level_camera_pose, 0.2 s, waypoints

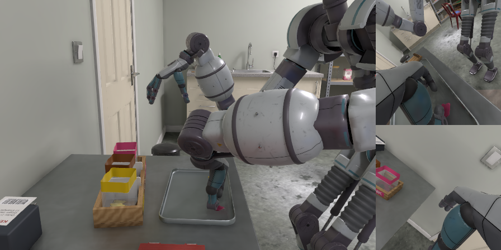R -75 209 1194, 0 100 0, -99 0 -10, 119, tips 21 -14 152, 30 130 154, 6 130 155. L 78 412 735, 0 100 -3, -26 -3 -96, 22, tips 24 -28 133, 25 -88 135, 9 -54 93. Base. Camera 418, 0 26 97, 100 0 0
R481552548500600500401500490119t500500500i500500500m500500500 L520603434500600497474497404022t500500500i500500500m500500500 B500500500

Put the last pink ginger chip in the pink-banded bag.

L516600429500600501474501404023i500499500
